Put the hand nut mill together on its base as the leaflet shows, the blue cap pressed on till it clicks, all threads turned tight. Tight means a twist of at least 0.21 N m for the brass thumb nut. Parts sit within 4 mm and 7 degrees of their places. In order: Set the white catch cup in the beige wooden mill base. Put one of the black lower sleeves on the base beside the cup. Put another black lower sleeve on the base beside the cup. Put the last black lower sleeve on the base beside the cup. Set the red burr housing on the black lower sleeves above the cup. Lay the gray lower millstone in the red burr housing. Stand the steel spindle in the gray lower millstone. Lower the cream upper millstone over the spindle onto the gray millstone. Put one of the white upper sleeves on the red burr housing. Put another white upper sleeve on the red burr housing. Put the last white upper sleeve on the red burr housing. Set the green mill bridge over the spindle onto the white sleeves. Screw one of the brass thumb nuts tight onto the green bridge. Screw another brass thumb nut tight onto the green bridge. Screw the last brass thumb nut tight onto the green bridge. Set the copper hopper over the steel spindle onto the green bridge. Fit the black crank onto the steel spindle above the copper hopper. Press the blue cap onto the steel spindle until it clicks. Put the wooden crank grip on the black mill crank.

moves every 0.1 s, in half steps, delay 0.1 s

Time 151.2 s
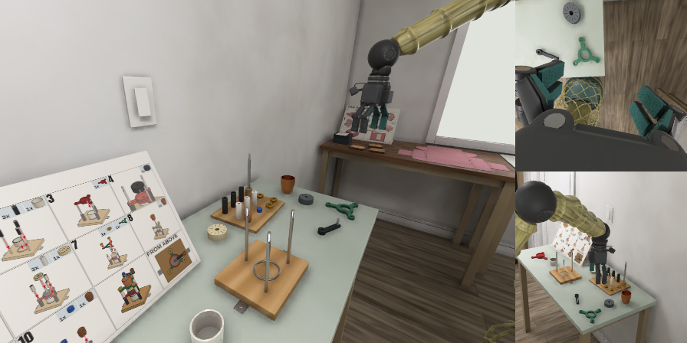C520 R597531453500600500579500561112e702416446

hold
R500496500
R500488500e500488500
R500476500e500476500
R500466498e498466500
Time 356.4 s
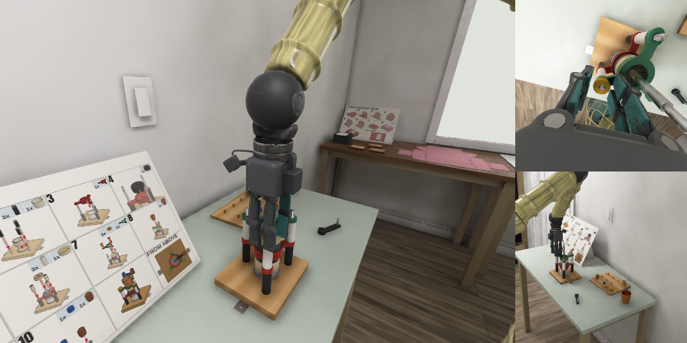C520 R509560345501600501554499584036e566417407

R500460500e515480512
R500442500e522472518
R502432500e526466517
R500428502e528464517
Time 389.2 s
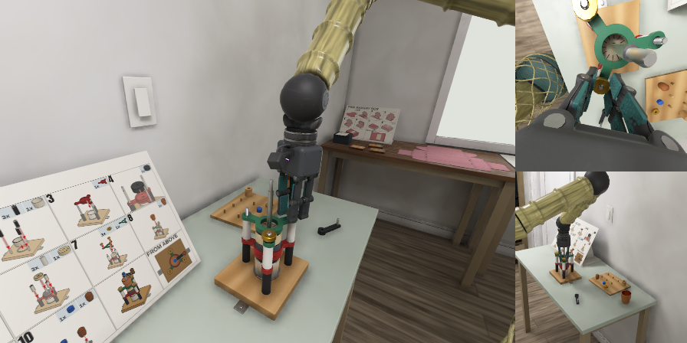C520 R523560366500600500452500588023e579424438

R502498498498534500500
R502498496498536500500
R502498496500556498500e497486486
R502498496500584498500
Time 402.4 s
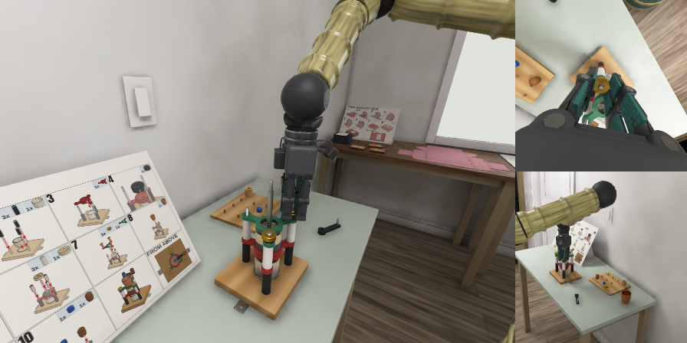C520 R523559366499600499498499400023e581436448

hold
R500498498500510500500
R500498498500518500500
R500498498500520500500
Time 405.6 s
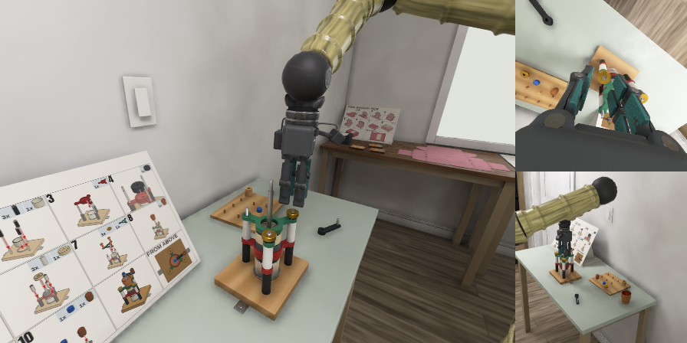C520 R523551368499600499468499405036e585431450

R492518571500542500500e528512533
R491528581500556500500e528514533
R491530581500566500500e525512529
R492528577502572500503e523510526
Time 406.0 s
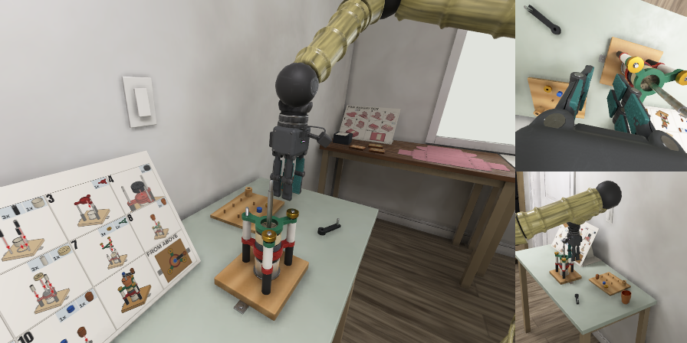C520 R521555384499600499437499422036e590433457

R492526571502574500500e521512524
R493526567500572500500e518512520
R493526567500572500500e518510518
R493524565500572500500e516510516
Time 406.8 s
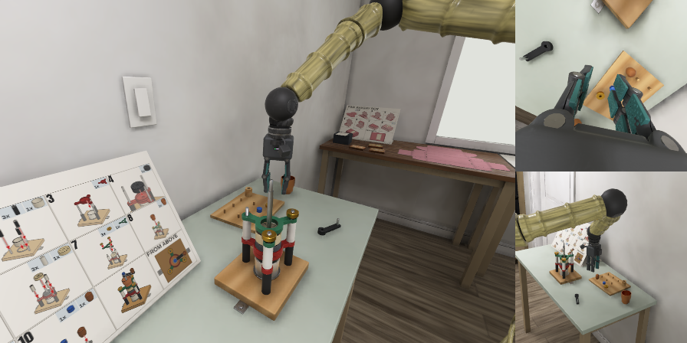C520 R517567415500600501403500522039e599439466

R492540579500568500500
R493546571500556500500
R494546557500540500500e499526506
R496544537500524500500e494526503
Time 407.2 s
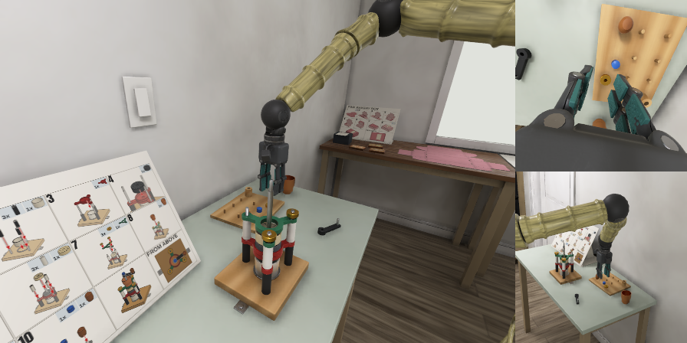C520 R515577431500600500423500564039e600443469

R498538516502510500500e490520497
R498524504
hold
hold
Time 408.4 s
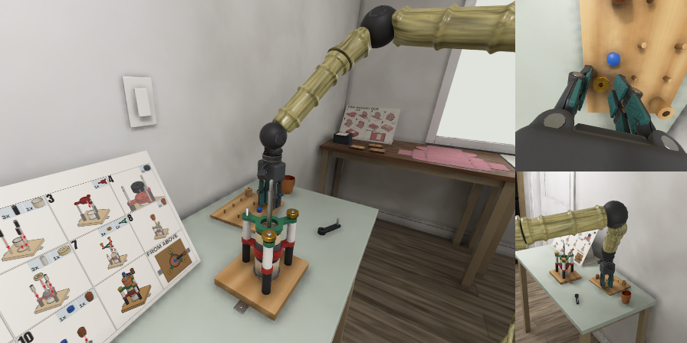C520 R514593435500600501428499569039e595451467

hold
hold
R500498498500500500476
hold
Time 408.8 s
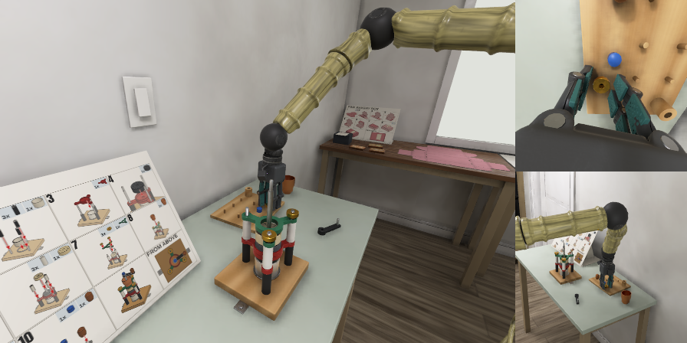C520 R515593435500600501428499569039e596453468

hold
hold
hold
hold
hold
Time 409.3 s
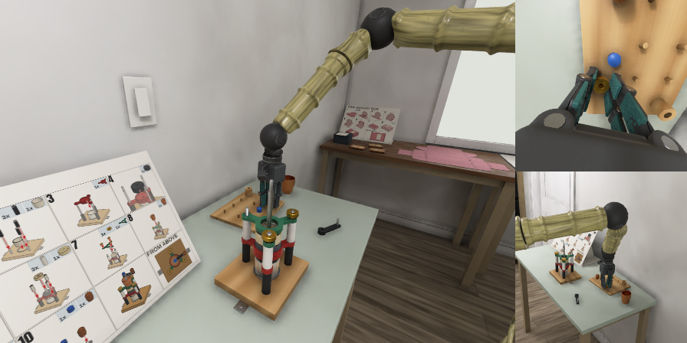C520 R514593435500600501428499569023e596453468

hold
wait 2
R499480494
R497460488500498500500
R493444469500486500500
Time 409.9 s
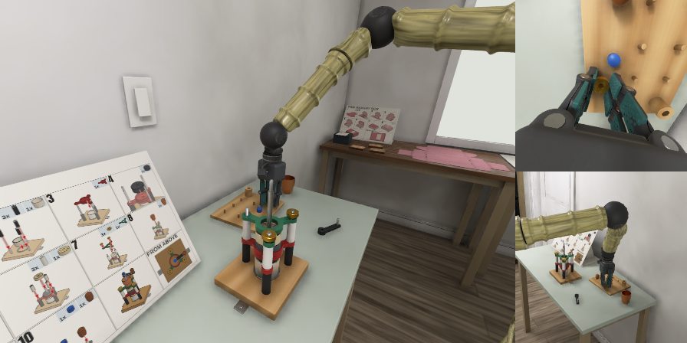C520 R514590435499600500428499569023e596452468

R489440449500470498500
R482438425500450498500e488478485
R479440414500434500500
R479446414500426500500
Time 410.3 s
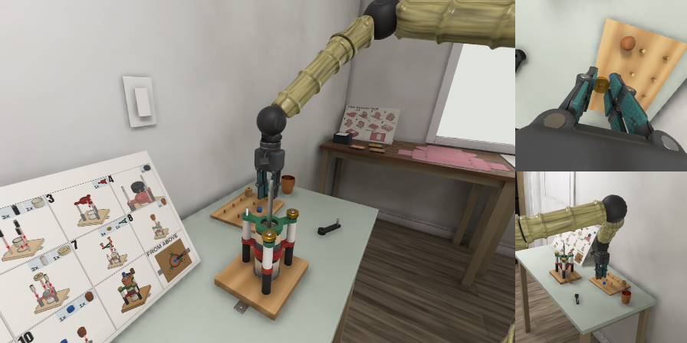C520 R511578422500600500411500545023e595446466

R479452418500422500500e473486473
R482458422500422500500e475490474
R482460423498422500500e475488473
R482458425498422500500e477490474
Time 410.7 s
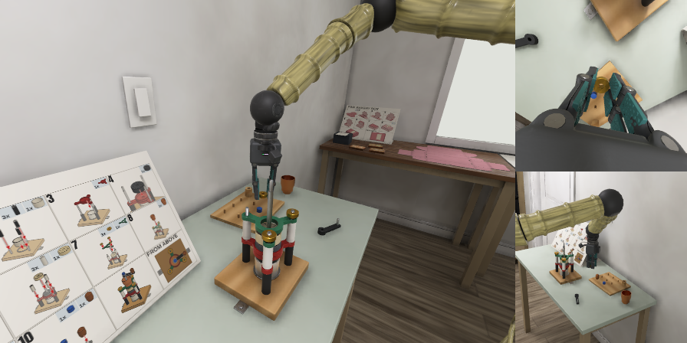C520 R507567404500600500401500488023e590441460

R482458423500422500500e475494473
R482456422500422500500e473492469
R479454418500422500500e470488463
R479452414500428500500e467490459
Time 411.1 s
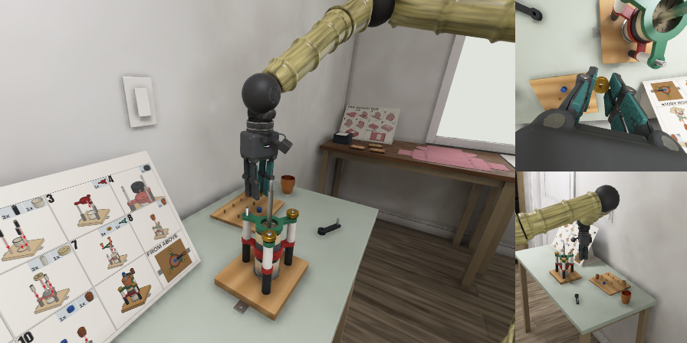C520 R503558388500600500425500434023e584439453

R481456412500436500500e467490457
R482466423500452500500e469492459
R486480441500470500500e474498467
R492500465498486500500
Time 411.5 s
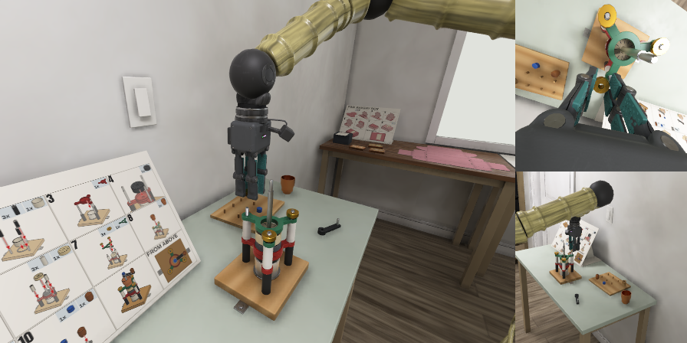C520 R499550370500600501460501409023e577437444

R496516484
R499514494
R500504498
hold
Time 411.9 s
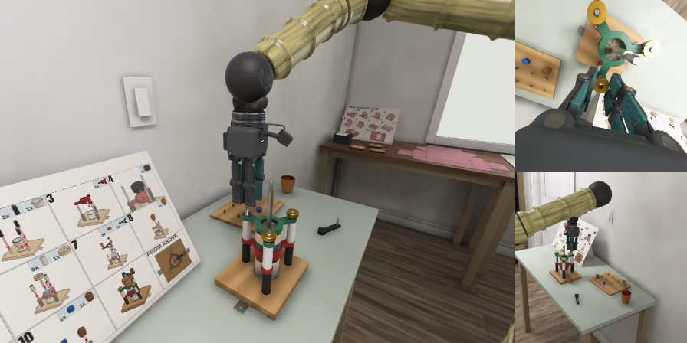C520 R498552367500600500463500407023e574438440

hold
R500500500
R498506502
R498508502
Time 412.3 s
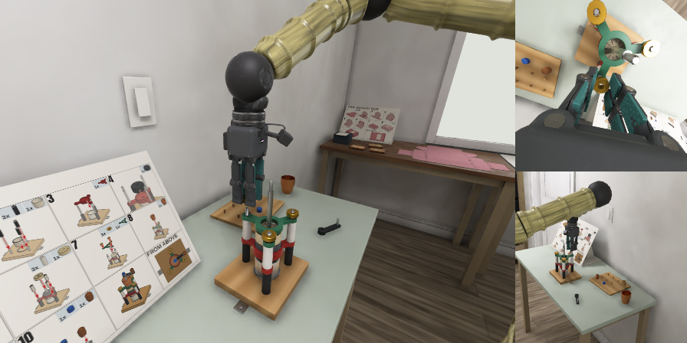C520 R498552367500600500463500407023e574438440

R500508500
R500508500
R500510500
R500510498
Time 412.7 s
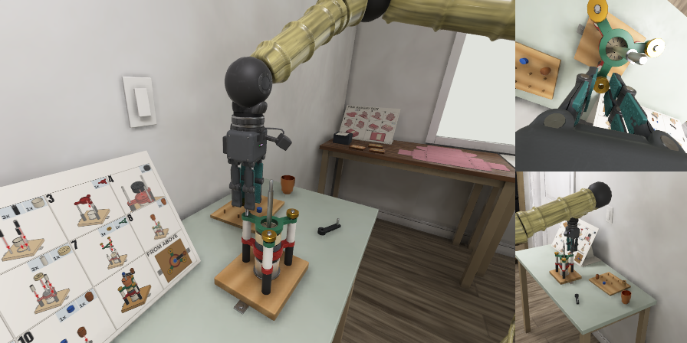C520 R497554367500600500463500407023e574439440

R500510498
R500510500
R500514500
R500512498
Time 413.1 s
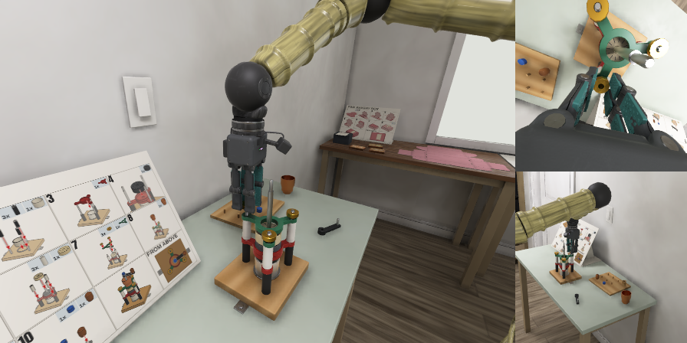C520 R498556367500600500463500407023e573440440

R500510498
R500506498
hold
hold
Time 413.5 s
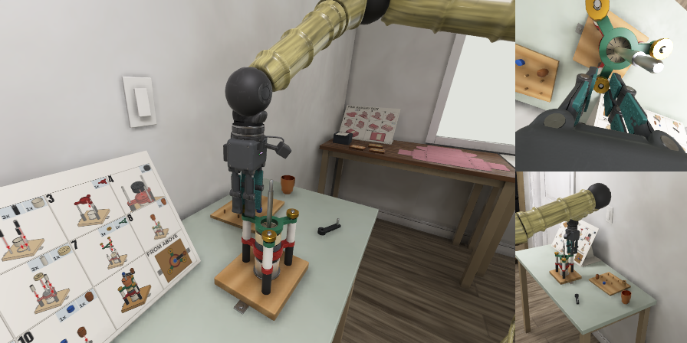C520 R498558367500600500463500407023e573441439

R500500498
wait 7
R500500498500530500506
R500502498500564500500
R498502498502586500500e497482486
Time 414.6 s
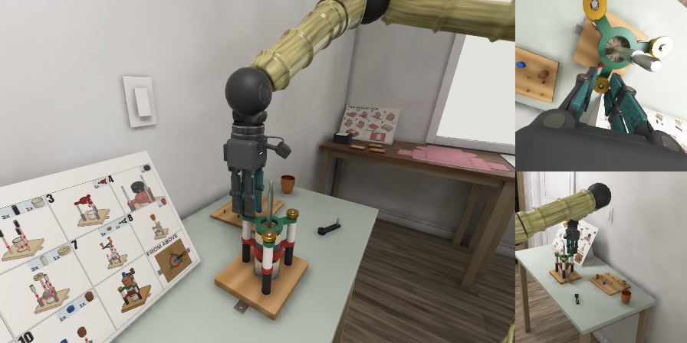C520 R498558367500600500455500411023e573440439

R498502498502598500500
R498502498500604500500e496480484
R500502498500606500500
R500502498500606500500e496476480
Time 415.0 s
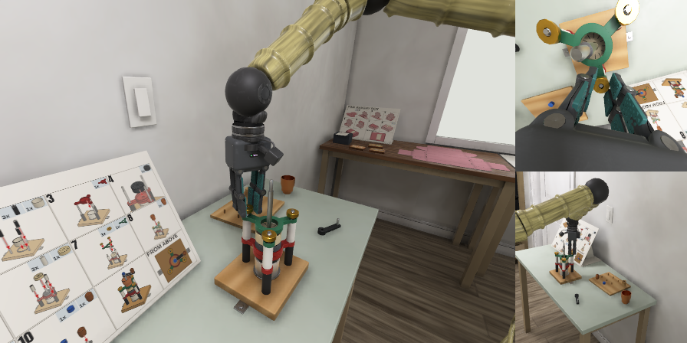C520 R498558367500600500407500462023e572436436

R500502498500606500500
R500502496500604500500e493474473
R500502496500604500500
R500502496500606500500e493472469
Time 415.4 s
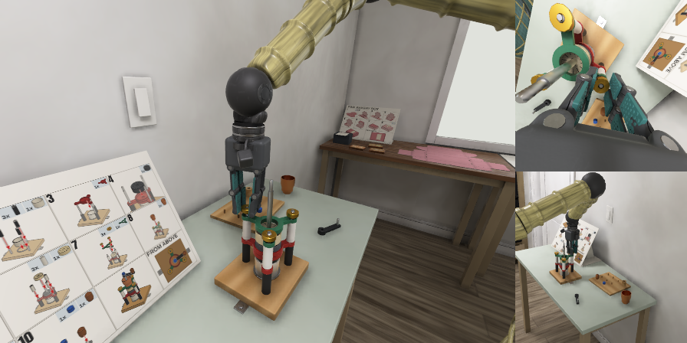C520 R498558367500600500408500540023e571430431

R500502496500606498500
R500502496500606498500e492472463
R500502496500604500500
R500502496500604500500e493468454
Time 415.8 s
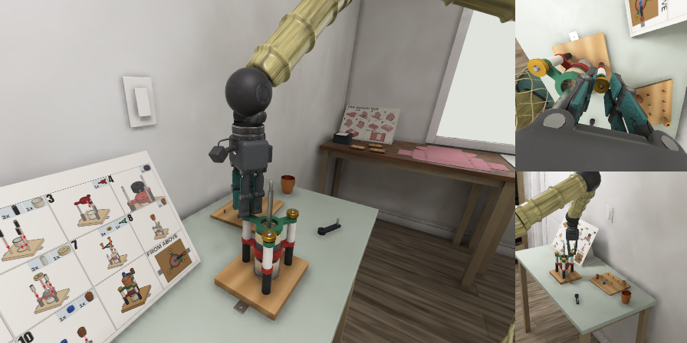C520 R498558367500600500465500594023e570423423

R500502496500606500500
R499502494500606500500e492468447
R499502494500604500500
R499502494500592500500e492474449
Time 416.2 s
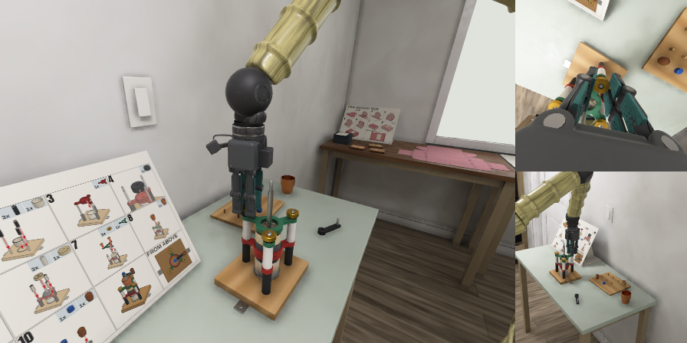C520 R498558367500600500542500591023e569415413

R499502494500570498511
R499502494500512500500
R500502496500452500500
R500500500500416500500e506530552
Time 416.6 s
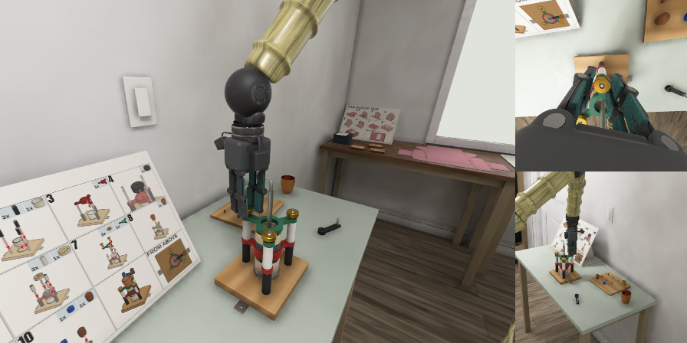C520 R497558367500600500577500564035e568412406

R500500502498400500500
R500500502498396500500
R500498500500394500500e506534552
R502498498500394502500
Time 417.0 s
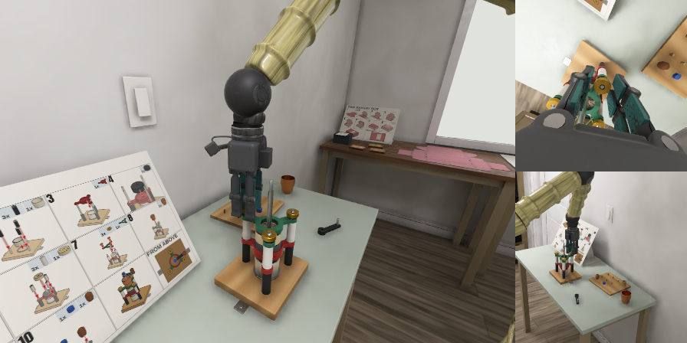C520 R497558367500600500516500599035e569418417

R500500500500394502500e507536544
R500502502500394500500
R500500502500394500500e506534536
R500500500500394500500
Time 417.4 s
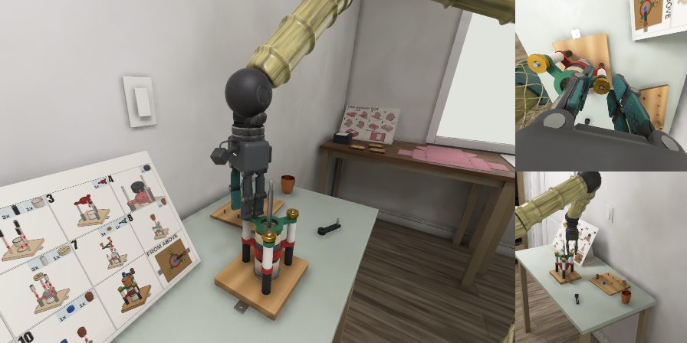C520 R497558367500600500440500580035e570426426

R502498498500394500500e505530530
R502498498500394500500
R500500500500394500500e505530526
R500500500498396500500
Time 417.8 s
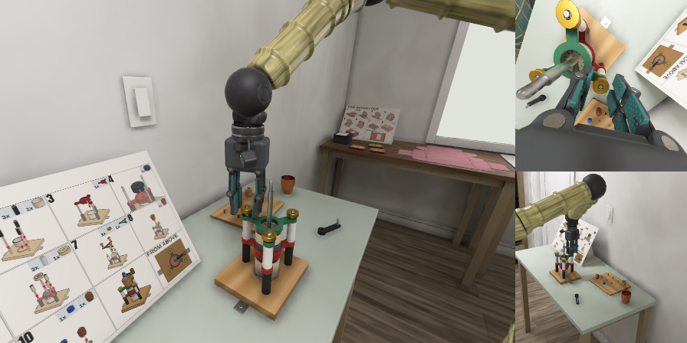C520 R498558367500600501401500511035e571432433

R500502500500398500500e504526520
R500500500500398502500
R502500498500398500500e504522516
R500498498500398500500
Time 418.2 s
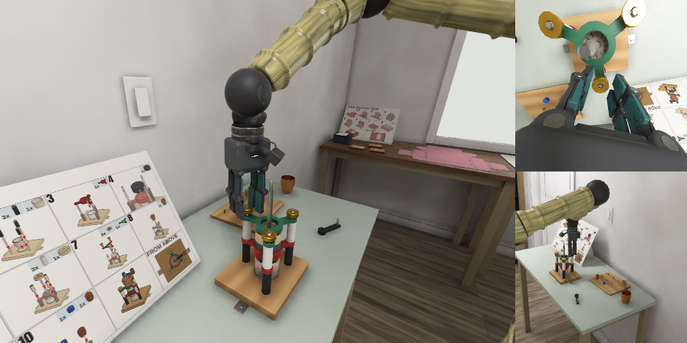C520 R497558367500600500422500437035e572438437

R500500500500398500500e504524516
R502500500500400500500
R500500500500400500500e503518512
R500500498500416500500
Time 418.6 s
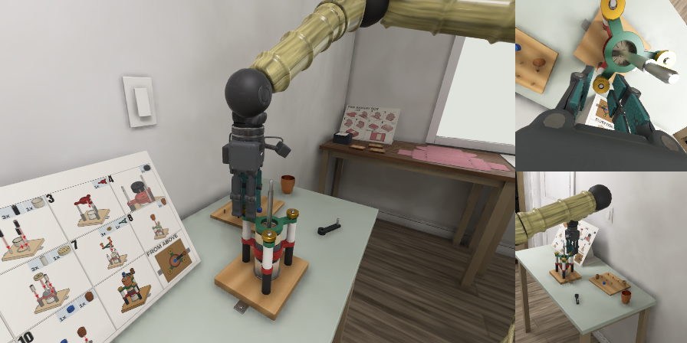C520 R498558367500600501488501401035e573443440

R502508500500442500485
R500508500500486500500
R500504500500536500500e500502500
R500498498500572500500
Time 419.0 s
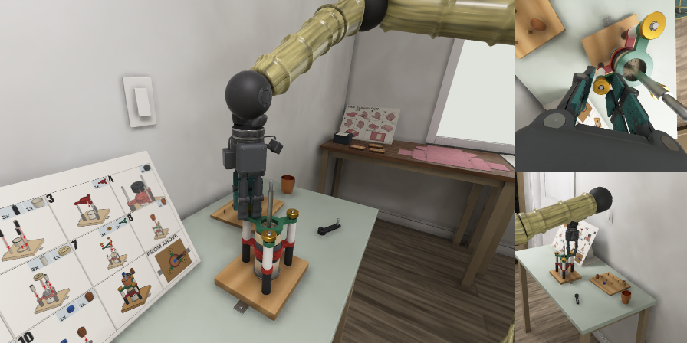C520 R498560367500600501530500405025e573445441

R500498498500594500500e499486494
R500498498500602500500
R500498498500604500500
R500498498500604500500e497480486
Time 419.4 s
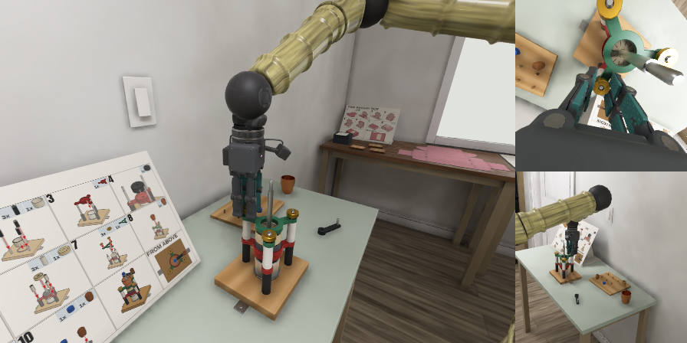C520 R498560367500600500466500406024e572442439

R500498498500604500500
R500498498500604500500e496478484
R500498498502604500500
R500498498502602500500e494476479
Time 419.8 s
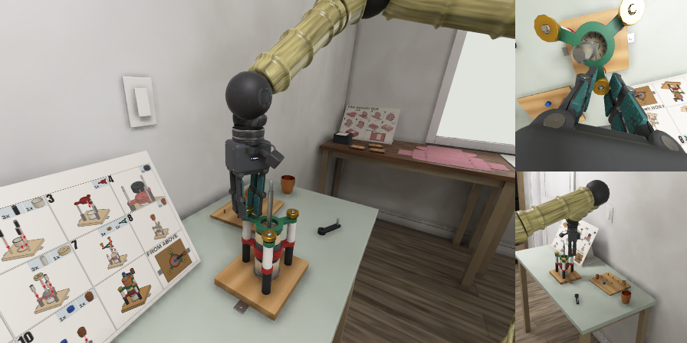C520 R498560367500600500409500458024e572437436

R500498498500602500500
R500498498500604500500e496476478
R500498496500604500500
R500498496500604500500e495472472
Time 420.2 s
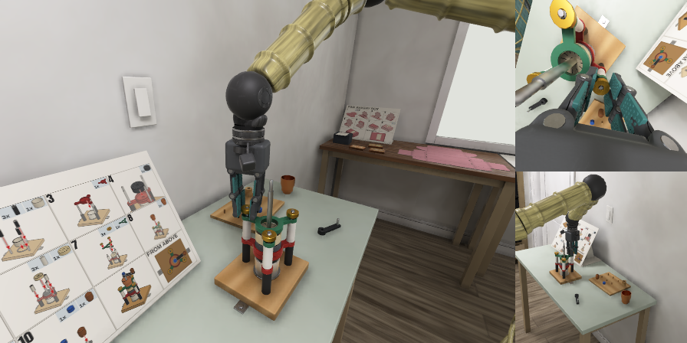C520 R498560367500600500406500535024e571432432

R500498496500604498500
R500498496500602498500e492470465
R500498496500602500500e494468462
R500498496500604500500
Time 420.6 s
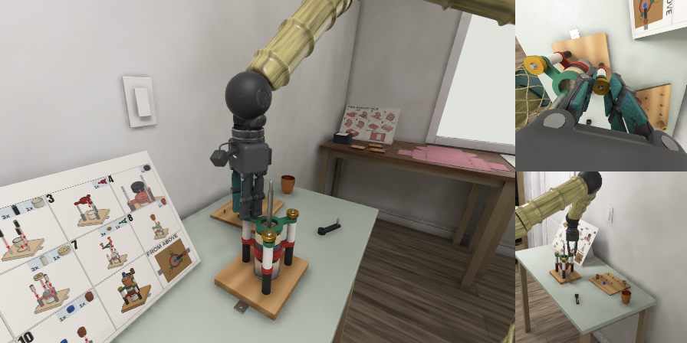C520 R498560367500600500459500591024e570425425

R500498496500604500500e493468456
R500500496502604500500
R499500494500602500500e492468449
R499500494500594500500
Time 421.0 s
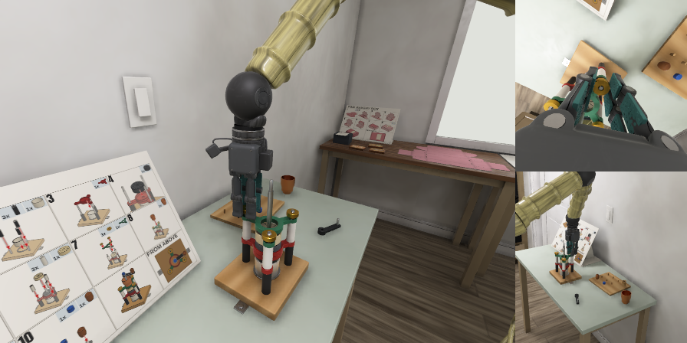C520 R498560367500600500536500593023e568418415

R499500494500582500500
R499500494500556500500e497486468
R499500494500524500500
hold
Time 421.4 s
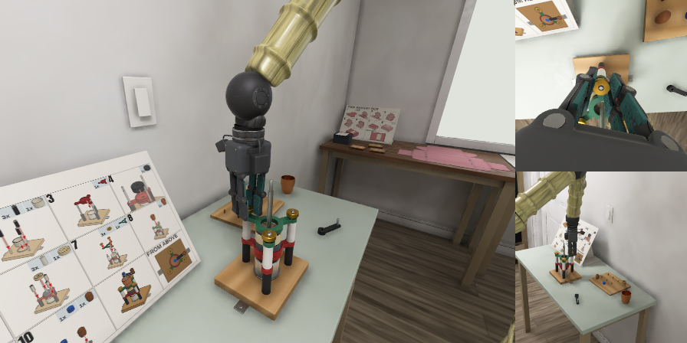C520 R498560368500600500582500557023e568413406

hold
R500500498500500500500
hold
hold
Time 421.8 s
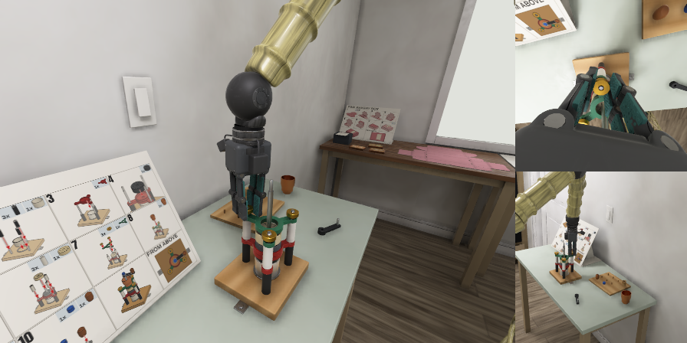C520 R498560368500600500584500554023e568412406

hold
R500500500500500500500
hold
hold
hold
R500500500500500500500
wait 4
R500500498500466500512
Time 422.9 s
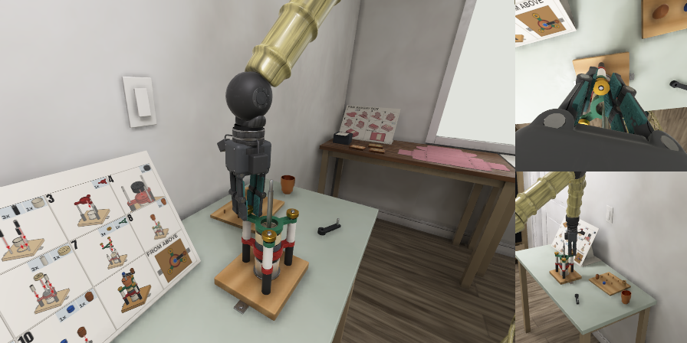C520 R498560368500600500585500553023e568412406

R500498496500432500500
R500498496500414500500e503530548
R500500498500402500500
R500500500500398500500e506536552
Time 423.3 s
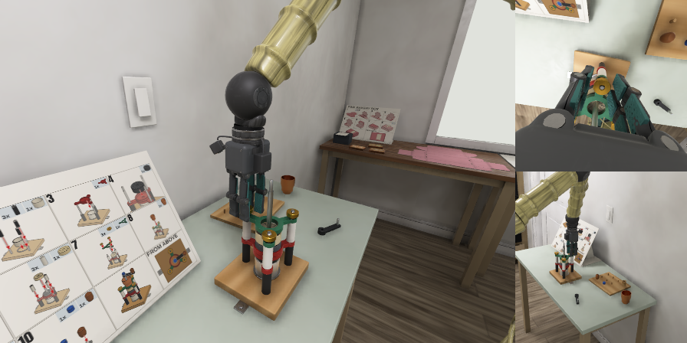C520 R498559367500600500555500583035e568416412

R500500500500398500500
R500498500500396500500e507534544
R502500500500396500500
R500500500500398500500e506532538
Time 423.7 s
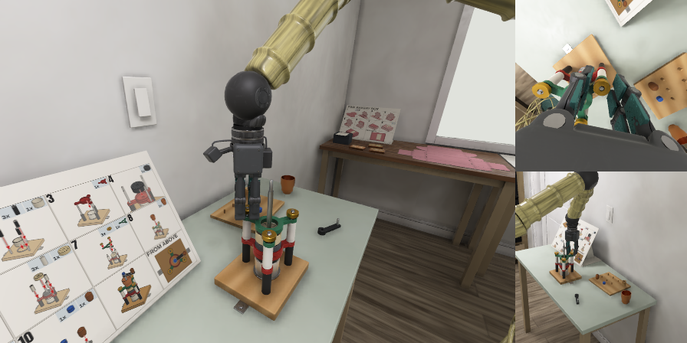C520 R497559367500600501479500598035e569423422

R500500500500398502500
R500500500500396502500e505530532
R500498500500396500500
R502500500500398500500e505530526
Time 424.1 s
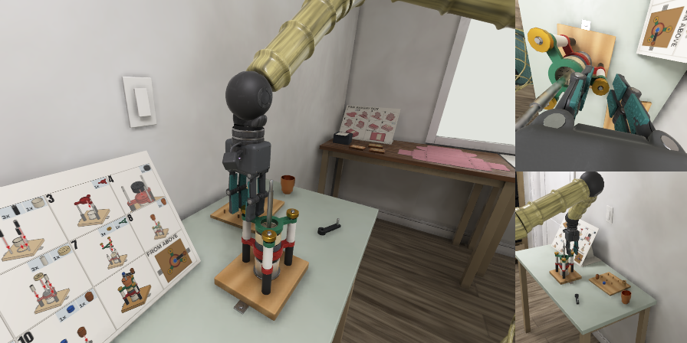C520 R497559367499600501416499554035e570430430

R500500498500398500500
R502500500500396500500e505528524
R500498500500396500500
R500500500500398502500e504524518
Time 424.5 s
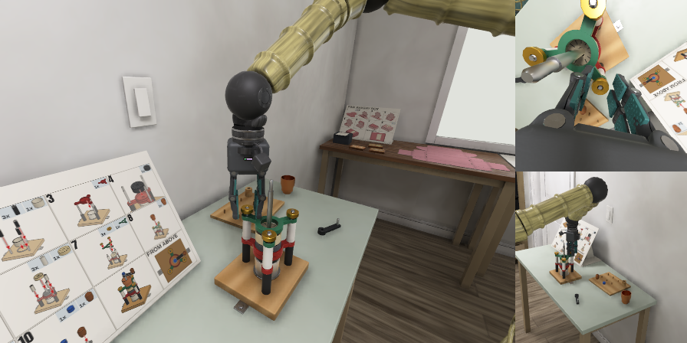C520 R498559367500600500402500479035e571436435

R500500498500398502500
R500500500500396500500e504524516
R502498500500396500500
R502500500500396500500e506522517
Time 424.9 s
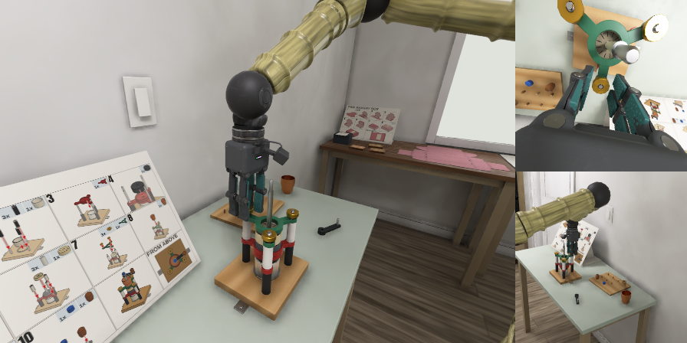C520 R497559367499600500446500416035e572441439

R500498498500398500500
R500500500500410500500e503518512
R500500500500432500484
R502500500500488500500
